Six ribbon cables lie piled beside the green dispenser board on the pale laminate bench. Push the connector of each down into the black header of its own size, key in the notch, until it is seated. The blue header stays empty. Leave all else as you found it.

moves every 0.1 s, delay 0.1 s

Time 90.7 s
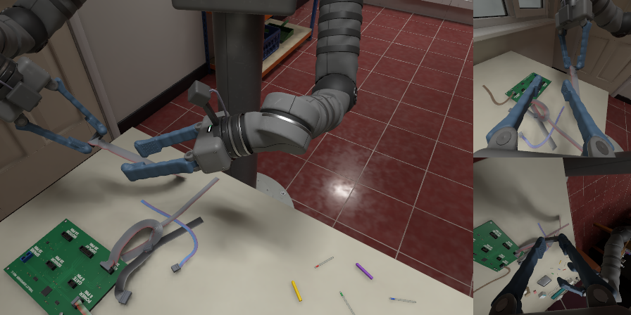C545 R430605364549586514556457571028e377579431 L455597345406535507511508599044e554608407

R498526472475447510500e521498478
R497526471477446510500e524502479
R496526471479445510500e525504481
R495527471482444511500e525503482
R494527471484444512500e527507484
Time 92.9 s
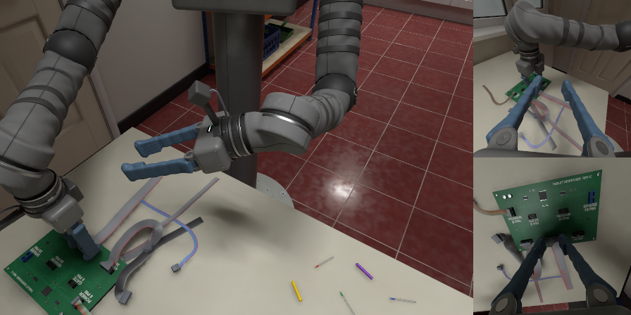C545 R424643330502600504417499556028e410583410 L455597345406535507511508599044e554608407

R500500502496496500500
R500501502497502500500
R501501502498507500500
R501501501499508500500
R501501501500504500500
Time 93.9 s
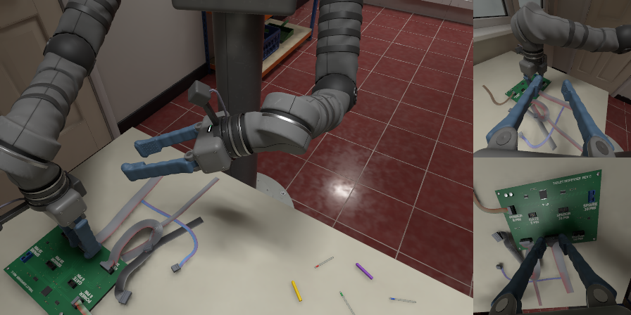C545 R424643331501600499416502555028e407586414 L455597345406535507511508599044e554608407

R500504500504504498500
R499505501504502498500
R499506501503499498500
R499506501503498498500
hold
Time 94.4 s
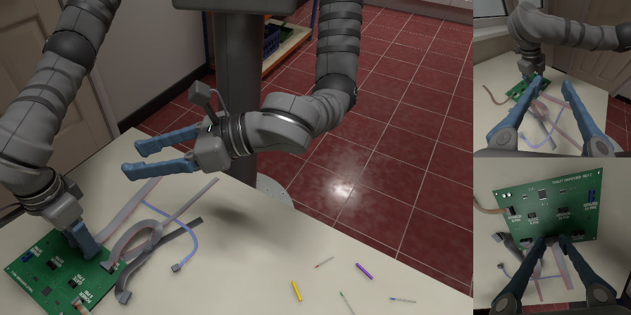C545 R424643331504600503417501556028e409584411 L455597345406535507511508599044e554608407

hold
R500506502
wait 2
R499509502
R499512503
R499514503
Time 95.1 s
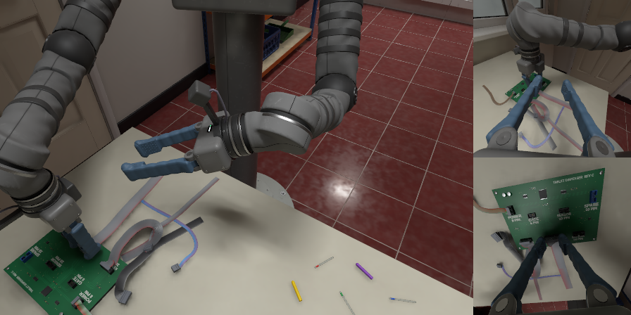C545 R424643331505600504417502555028e409583411 L455597345406535507511509599044e554608407

R499515504
R499516504
R499516504
R499515504
hold
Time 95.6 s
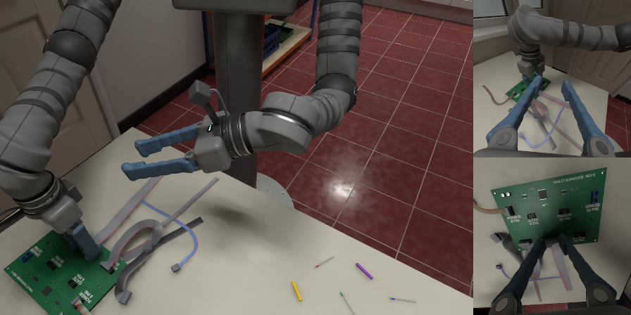C545 R424644331505600504417502555028e409583411 L455597345406535507511509599044e554608407

hold
R500508503501500500500
R500503501501500499510
R500501501500501499507
hold
hold
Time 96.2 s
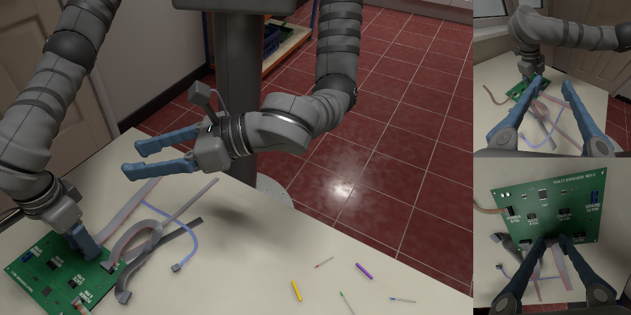C545 R424644331505600504417502555033e409584411 L455597345406535507511508599044e554608407

R500498499500500500500
R500494499
R500490499
R501487501501500501500
R501488502502500501500
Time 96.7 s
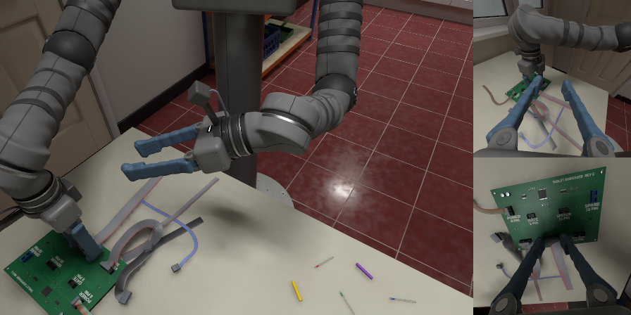C545 R424643331506600504417503556035e409583411 L455597345406535507511508599044e554608407

R502492502502500501500
hold
hold
R500500500501500500475
hold
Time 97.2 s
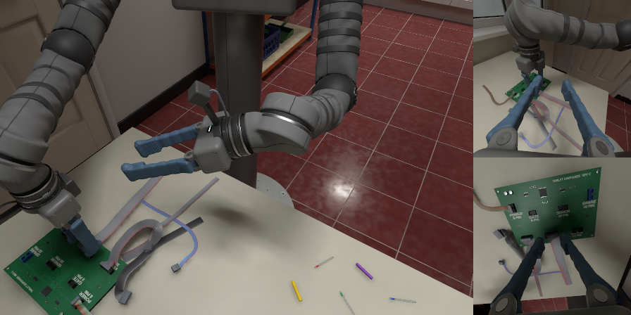C545 R424640332505600505417501556035e409582410 L455597345406535507511508599044e554608407

hold
hold
hold
hold
hold
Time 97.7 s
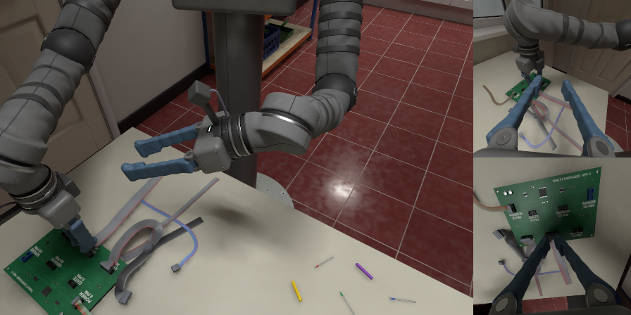C545 R424640331505600506417500556010e410582410 L455597345406535507511508599044e554608407

R500504501
R500507501
R499510502
R499511502
R499513503
R499516504
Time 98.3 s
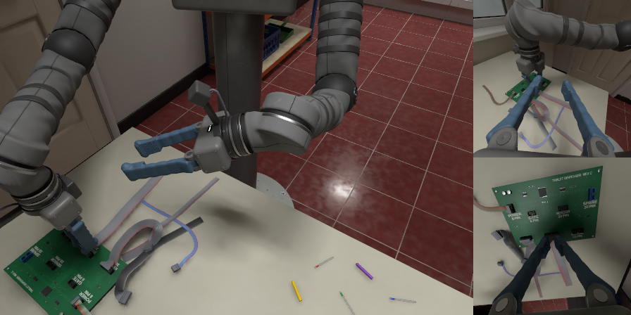C545 R424641332505600506417501556010e409582410 L455597345406535507511509599044e554608407

R499518504
R499520505
R498520505
R498519505 L499501499
hold
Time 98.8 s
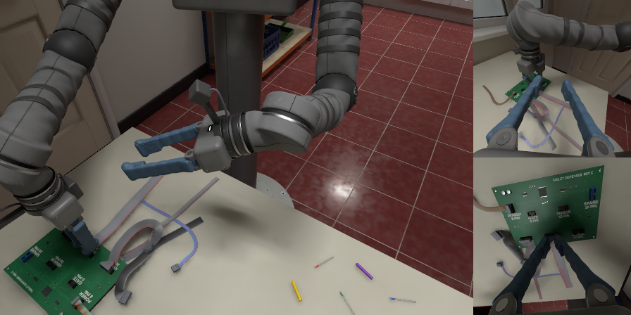C545 R424642332504600504417501555010e409583411 L455597346406535507511509599044e554608407

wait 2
R499503504502501500500 L528501495e518501502
R500488502503504500520 L552501492e535501502
R503473501503510500500 L553501492e535500502
R508461499502518500500 L531500497
R511460498503530501500 L510500499
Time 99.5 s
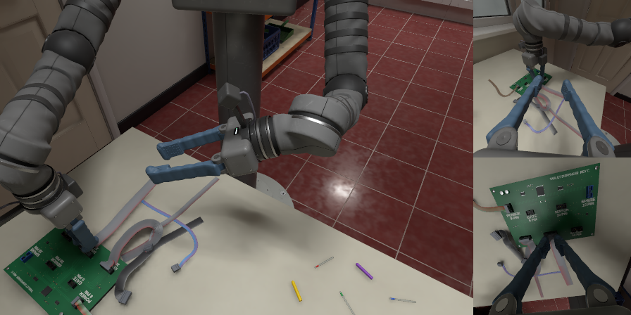C545 R424640332504600506419500559010e409582410 L467597343406535506510509599044e562608407

R515464499505540503500
R519470499506548504500
R522476500507553504500 L500500500
R525483501507556505500
R528489502507557506500
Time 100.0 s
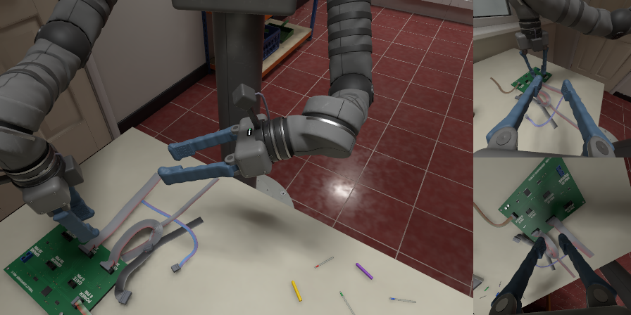C545 R431625332505599509463493592030e411576406 L469597343406535507511508599044e564608407

R530494503507556506500
R531498504506556507500
R530503504506556507500
R528507503507556508500e515495494
R525513503507556508500e517498495
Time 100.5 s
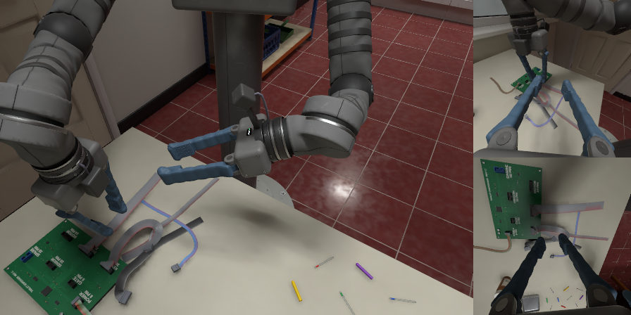C545 R443623333505599514542485590030e414571402 L469597343406535507511508599044e564608407

R521518503507556509500
R516525503506553509500
R513529502505547508500
R508532501504533506500
R505532501502519504500
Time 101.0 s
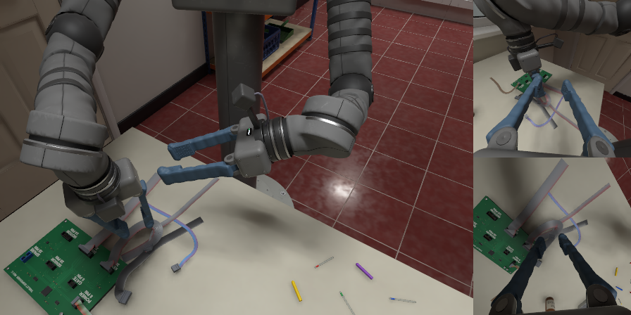C545 R451631334506598519594488533030e421571400 L469597343406535507511508599044e564608407

R502525500
R500516500500503501500
hold
hold
hold
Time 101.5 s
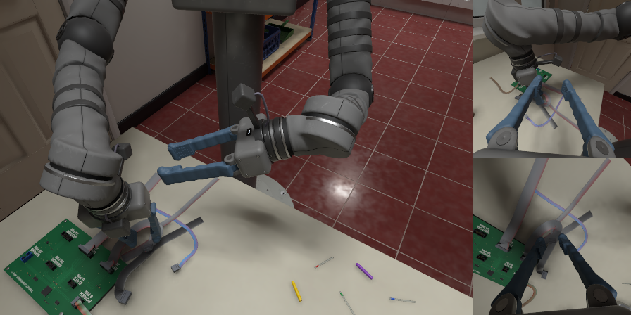C545 R452640334505598521598491516030e425572400 L469597343406535507511508599044e564608407

R500500500
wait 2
R501509500500501496496
R501517500500503493500
R500521500500503493500
R500518500500502495500
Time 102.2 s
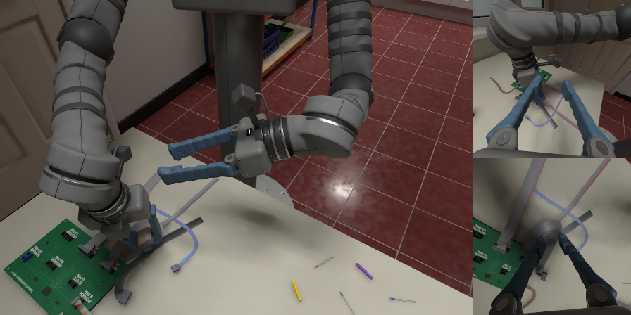C545 R453642334509597521598488515030e425573401 L469597343406535507511508599044e564608407

R501512500
hold
R500503500
hold
R500502500500500500488
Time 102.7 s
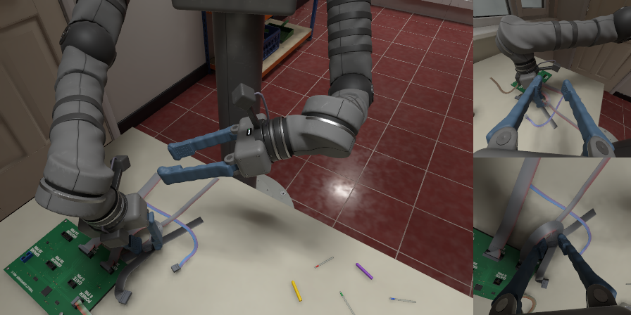C545 R453647334513597521598484513026e425575402 L469597343406535507511508599044e564608407

hold
hold
hold
hold
R500500500500500500497
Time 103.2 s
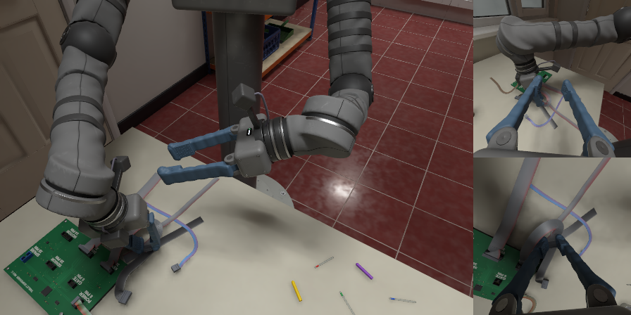C545 R453647334513597520598484513016e425575402 L469597343406535507511508599044e564608407

R500500500500500500497
R500500500500500500497
R500501500500500500497
R500500500500500500497
R500499499499500500497
R500494496495501499497
R501488492491502499500
R501481488488502499500
R502478485486502500500
R501477482486502500500
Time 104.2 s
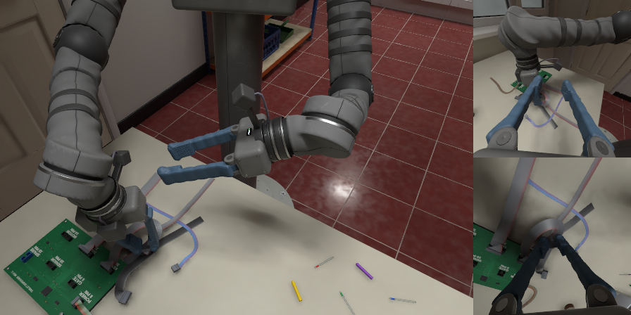C545 R453643331514598510598485513016e420577404 L469597343406535507511508599044e564608407

R502476480486502501500
R502475478486502502500
R503475477485502502500
R502474476485501502500
R502476477486501501500
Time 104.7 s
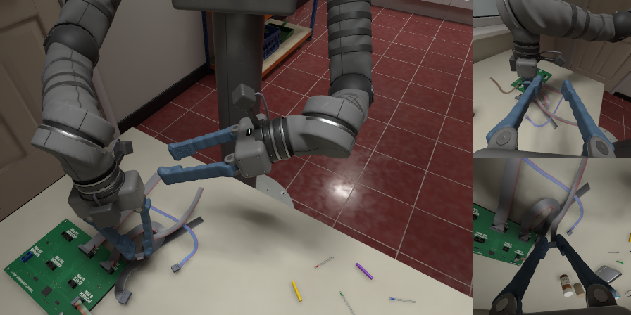C545 R454633323512599489599490513016e414578406 L469597343406535507511508599044e564608407

R502482484490501501500
hold
R500497497
R500500499499500500500
hold
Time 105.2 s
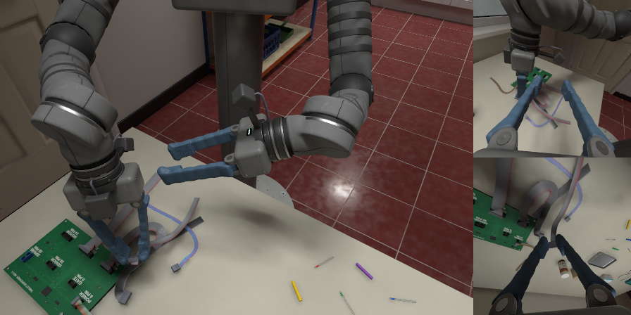C545 R454627318510597479599492513016e412577406 L469597343406535507511508599044e564608407

hold
hold
R499488501501503499500
R497475503502509497500
R493463506505520493497
R489460511508531490500
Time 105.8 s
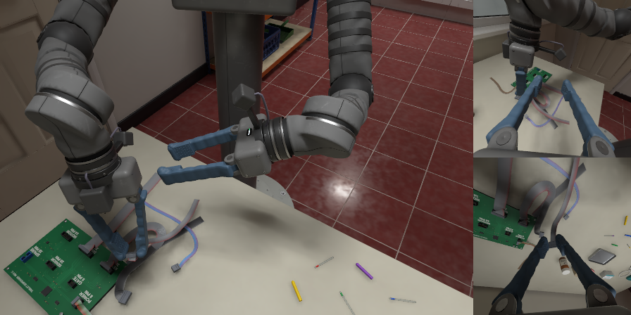C545 R454623318511597478599490507016e412576406 L469597343406535507511508599044e564608407

R486458516511541486500
R484458521513548485500 L496500501499500501500
R483461528515552485500 L483500506497502506500
R483465534517553485500 L468500510495503510500
R483470541518553486500 L461501512494503511500e466511515
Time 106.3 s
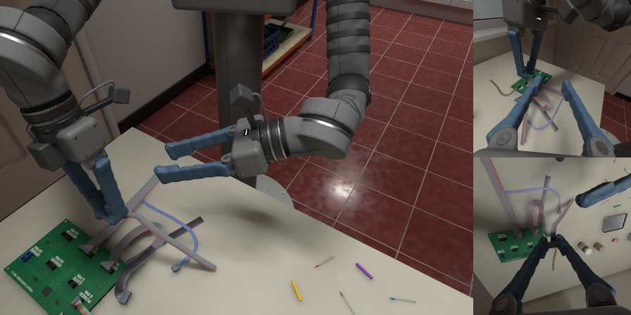C545 R448606326518597484581476446016e402570407 L467597344405532508511511599044e563609408

R483476546518552487500 L463501510495502509500e466509514
R486480547517548489500 L471502507496501506500
R488485544515542491500 L477503504
R491489535512533493500 L482504502
R494493526509523495500 L484504502
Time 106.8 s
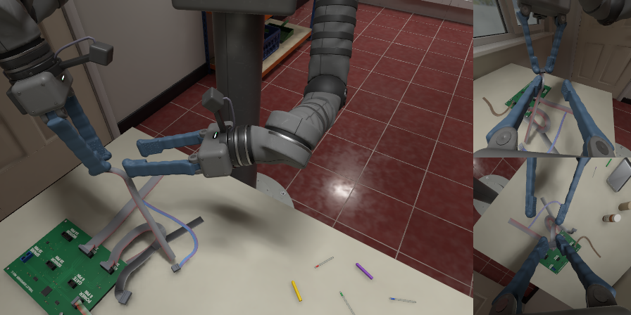C545 R442596344525596489523484404016e384563415 L453598347403522509513518598044e551612413

R497497516506514497500 L489502501
hold
hold
hold
L500500500
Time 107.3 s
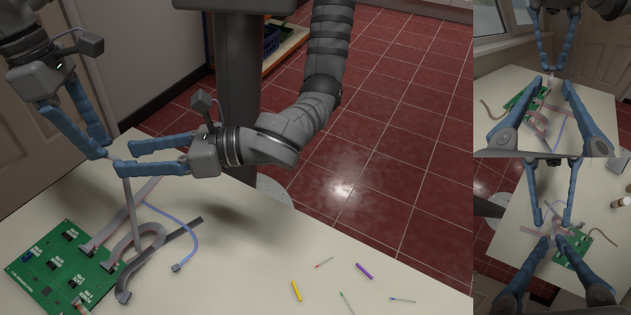C545 R441595349527596492506490401016e378560419 L450599348403522508513518598044e548612413

hold
hold
hold
hold
hold
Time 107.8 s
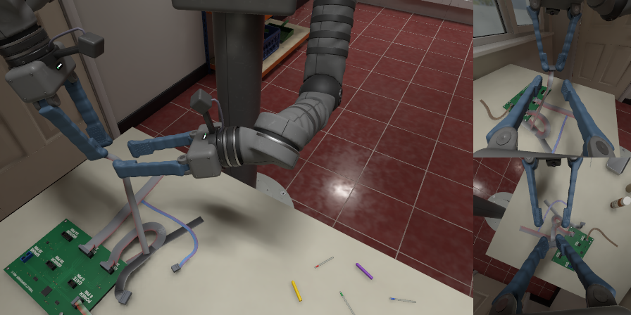C545 R441595349527596492506490401016e378560419 L450599348403522508512518598044e548612413

hold
hold
hold
hold
hold
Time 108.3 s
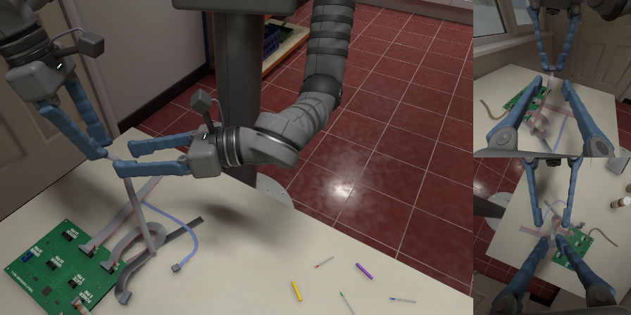C545 R441595349527596492506490401016e378560419 L450599348403522508512518598044e548612413

hold
hold
R500499500
hold
hold
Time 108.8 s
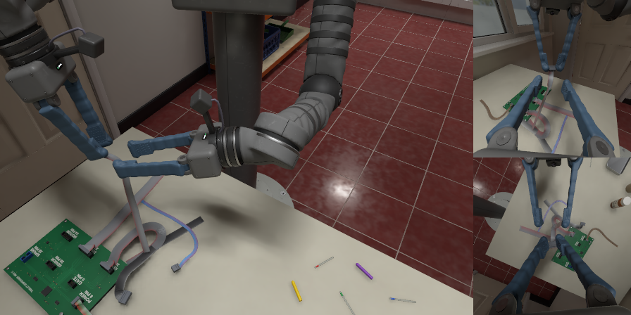C545 R441595349527596492506490401016e378560419 L450599348403522508512518598044e548612413

hold
hold
hold
hold
hold
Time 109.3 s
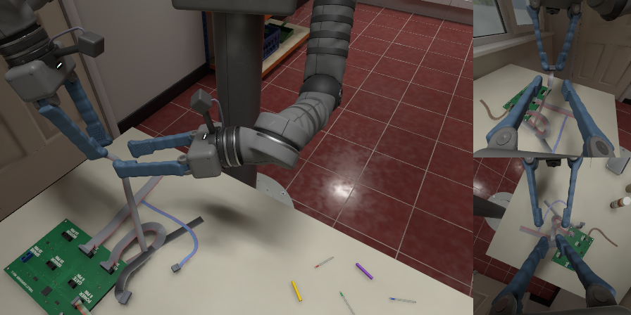C545 R441595349527596492506490401016e378559419 L450599348403522508512518598044e548612413

hold
hold
hold
hold
hold
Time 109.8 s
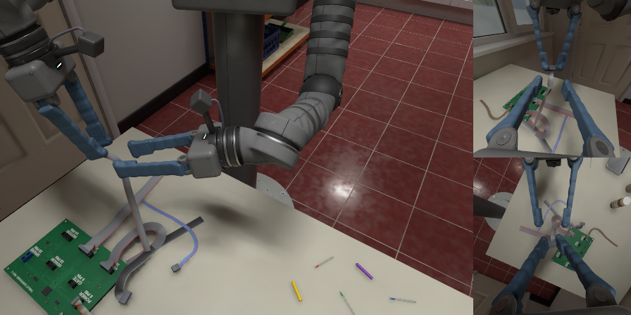C545 R441595349527596492506490401016e378559419 L450599348403522508512518598044e548612413

hold
L490500499514505501486
L481499499526509501500
L479499499525509501500
L486500500
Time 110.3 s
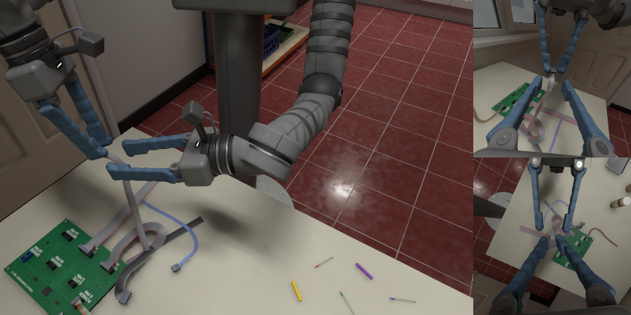C545 R441595349526596492506490401016e378559419 L446599348403519518518501598044e547609409

L493500501
hold
hold
hold
L500500500500500500460
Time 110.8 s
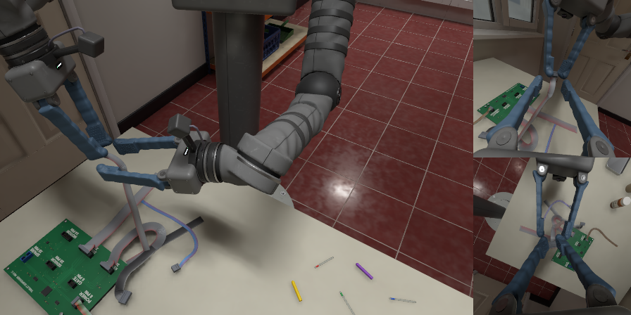C545 R441595349527596492506490401016e378559419 L444599348404517522521494598035e544606405

L500500500500500500470
hold
hold
hold
hold
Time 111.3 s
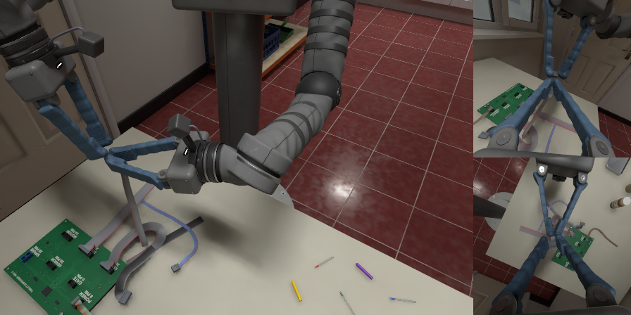C545 R441595349527596492506490401016e378560419 L444599348404517522521494598000e544606405

hold
hold
hold
R500500500500500500515
hold
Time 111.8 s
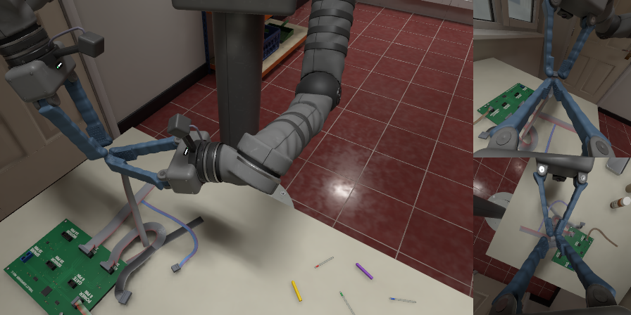C545 R441595349527596492506490401016e378560419 L444599348404517522521494598000e544606405

hold
hold
R498500500504498493500
R493501500511494478500e500512505
R488501500515491463500e501521508
